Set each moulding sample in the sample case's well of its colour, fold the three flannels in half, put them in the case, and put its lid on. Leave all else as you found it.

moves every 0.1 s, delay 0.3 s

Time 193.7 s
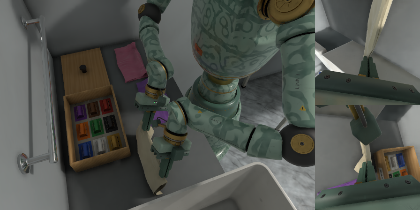C554 R492672351475580446415455472002e494623453 L506672309476580446585545528002e577606303

R520511508 L521511508499500502500
R519514508499500502500 L520514507499500502500
R519515508499500502500 L519515507499500502500
R518515507500500503500 L517515506499499502500
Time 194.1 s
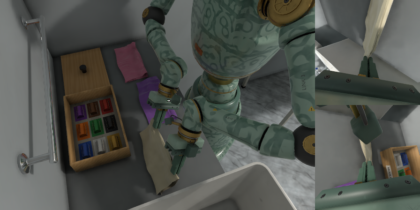C554 R502676355472578444418450473002e499629456 L516676313471578445582550527002e586605303

R516515506500500502500 L516516506
R514515506 L514515505499500501500
R512513506500500501500 L513513505
R512511505 L512511504e502501501
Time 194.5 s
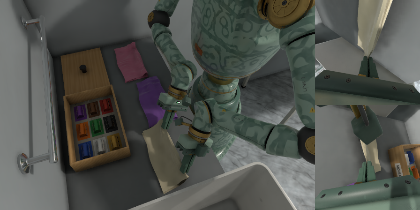C554 R509682357469577444419448473002e503632457 L523682316470577444581552527002e589607304

R511509504 L511509503
R509507504 L509507503
R507505503 L508505503
R504502502 L504502501
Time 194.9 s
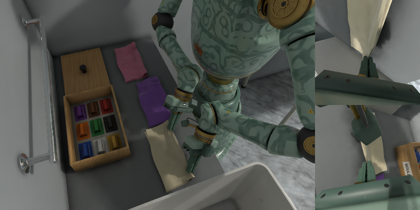C554 R514687360469576444420447473002e508635458 L528687318469576443581553527002e590609305

hold
hold
hold
R492491495500500499500e491495496 L492491495500500499500
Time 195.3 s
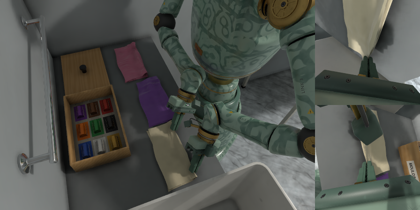C554 R517689360469576444419447473002e510636459 L531689319469576444581553527002e591609306

R484482490500500497500e486490493 L484482489501500498500
R480476489501500496500e484488493 L479477488501500496500
R479474491502500496500e484487493 L478474490501500496500
R478472494502500495500e483487495 L477471493502500495500
R476468496503501494500e481485497 L476468495503500494500
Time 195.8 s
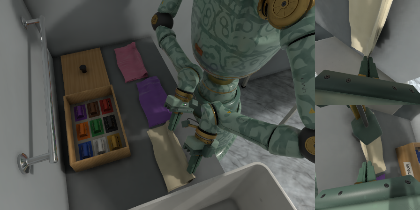C554 R513684358471578444418450473002e505633457 L526684316471578444582550527002e589606304

R474466501503501494500 L474466500503500494500
R473465505503501495500 L472465505502500494500
R473466511503501497500 L473466510502501496500
R474468517 L474468516
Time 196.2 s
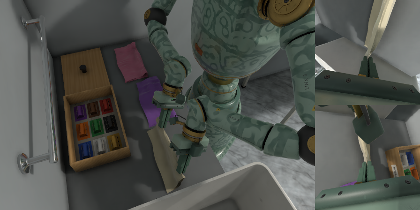C554 R503671355478582447414458472002e497626455 L516671313477582447586542529002e583603302

R473470525501500500500 L474469525501500500500
R472471533502501500500 L473471533501500501500
R471476537502501500500 L471475536501501501500
R471481535502501501500 L470481534
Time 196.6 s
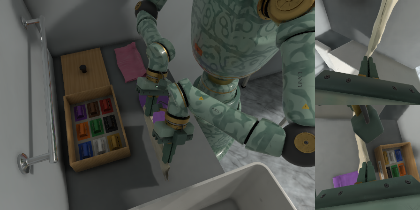C554 R492659360481584449412462471002e490622458 L506659318481584450588537529002e574603302

R469488530502501501500 L469488529501501501500
R467493525502501502500 L467493524502501502500
R463496521502501503500 L464496520502501503500
R460497518502501504500 L461498517501501504500
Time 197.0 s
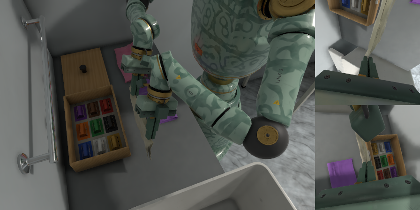C554 R480648374480585451412462471002e481618471 L493648332480585452588537529002e556606309

R458498514501501505500 L459499514501501505500
R459499510500501505500 L459499509500501506500
R461499504500501505500 L461499503499501506500
R462499499499501505500 L463500498499500505500
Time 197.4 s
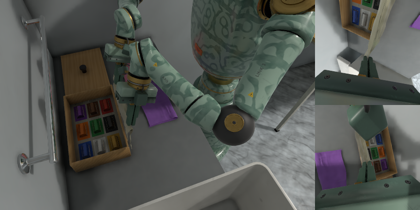C554 R464646384476585454413460471002e477614480 L478646342476586454587540529002e543607317

R462501495499501505500 L462502493499500505500
R461504493499500505500 L460504491499500505500
R461505492499500504500 L461506490498501505500
R465506491498500504500 L465507490498501505500
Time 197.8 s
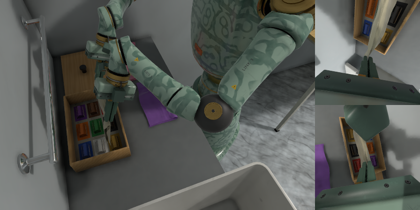C554 R444646386469583454416453472002e475611481 L458645344470583454584546528002e532607327

R471507492499500504500 L471508490
R478507494499500503500 L478508491499500503500
R484508495499501502500 L483508493499500503500
R488509496500501502500 L487509494
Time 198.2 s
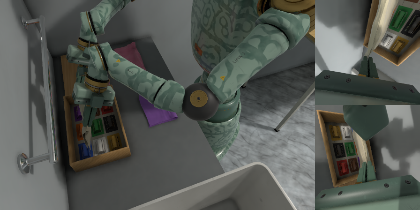C554 R430648382466581452418449473002e474609477 L443647341466581452582551527002e526605333

R490509496500500502500 L490511494499500502500
R492510496 L492511494
R495511498 L494512496
R497511499 L497511497
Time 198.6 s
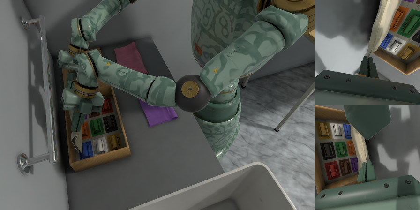C554 R422651380463579452420447473002e474608472 L435651339464580452580553527002e522604337

R499507500 L499508497
hold
R501500500 L501500499
hold
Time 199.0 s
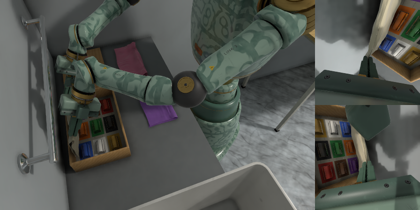C554 R419656379463579451420446473002e475609469 L432656337463579451580554527002e521604341

hold
hold
hold
hold
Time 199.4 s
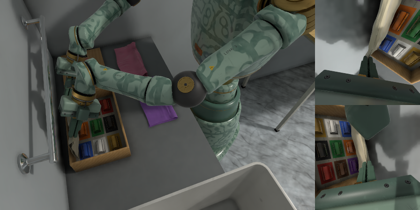C554 R419657379463579451420446473002e476609468 L432657337463579451580554527002e521604341

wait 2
R501505501 L501505500
R501510501 L502510500
R502512501 L503512500
R503511502 L504511501
R507510503 L507510502
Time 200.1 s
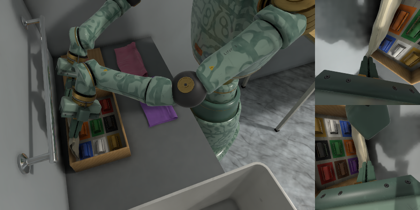C554 R419659379463579451420446473002e476609468 L432658337463579451580554527002e521605341

R511509505 L511508503
R516508506 L517508505e511507489
R520508507 L520508506e513507487
R521510507 L521510506
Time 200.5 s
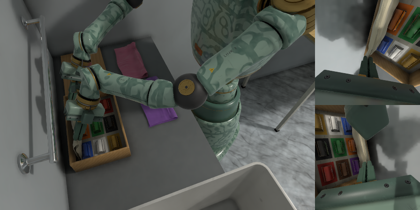C554 R421663379463579451420446473002e477611469 L434663338463579451580554527002e522607341

R519512507 L520512506500500500500
R518514507 L519514505
R518515506 L518515505
R517515506 L517515505
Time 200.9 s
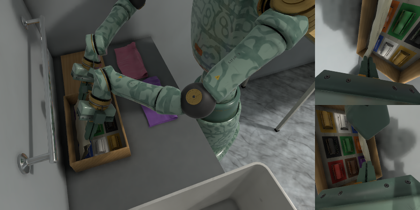C554 R429668382463579451420446473002e479616474 L443667340462579452580554527002e527611337

R515514506 L516514504
R514514505 L514514504500500499500
R512513504501500499500 L512513503
R510511504 L511511503500500499500
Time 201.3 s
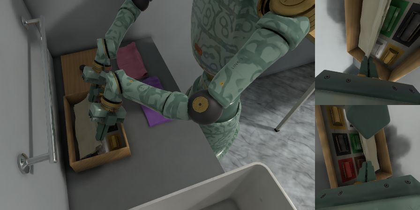C554 R437674385463579451420446473002e482621478 L450674343462579452580554527002e532615335

R509509504 L509509503
R507507503 L508507502
R505505502 L506506501
R504503502 L504503500
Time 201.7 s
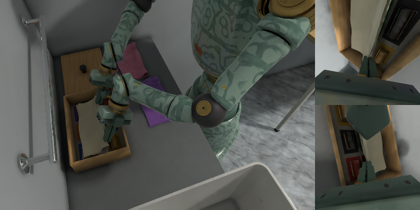C554 R442680386464580452420447473002e485624480 L455679344463580452581553526002e535618334

hold
R500500501500500500500
L500499500
hold
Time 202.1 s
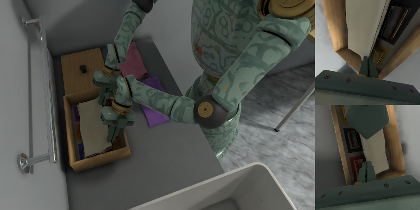C554 R444682387464580452420447473002e486626481 L457682345463580452581553526002e537619334

hold
R500499500e505505499
Re513512497
Re519516495
Re521516493
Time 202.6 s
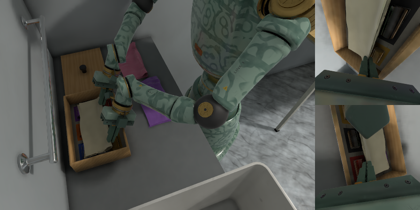C554 R443682387464580452419447473002e486626481 L457682345463580452581553527002e537620334

Re519514493
hold
hold
R500499501500501500510 L500499500500500500510
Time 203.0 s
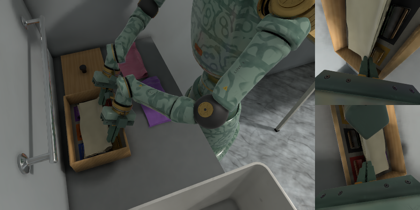C554 R443682387464580452419447473002e493631479 L457681345463580452581553527002e537619334

R501499501501500498507 L501499500501500498507
R502498500501500496511 L502499501501500496503
R503498500502500495500 L502499501502500495500
R503499501502500494503 L503498501502500494506
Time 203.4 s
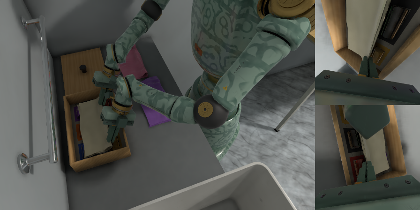C554 R443682387464580452419447473005e496633478 L457681345464580452581553526012e537619334

R503498501502500492500 L503498501502500492500
R503496501503500492500 L504497501503500491500
R504493501503500492500 L504493502503500491500
R504490501503500491505 L504489502503500492504
